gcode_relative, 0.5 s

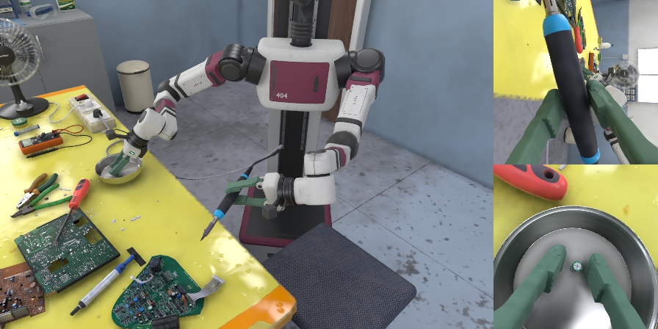R 314 -575 34, 23 -62 -75, -94 -34 -1, 22. L 532 -139 152, -15 -95 -27, 12 -29 95, 23. Camera 1185 -17 703, -81 -11 -57, -13 99 -1

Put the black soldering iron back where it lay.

T1 G91 G1 X21.2 Y11.7 Z49.6 A-0.6 B-0.1 C1.5 S36.3
T2 G91 G1 X0.0 Y0.1 Z0.0 A0.0 B0.0 C0.0 S0.0
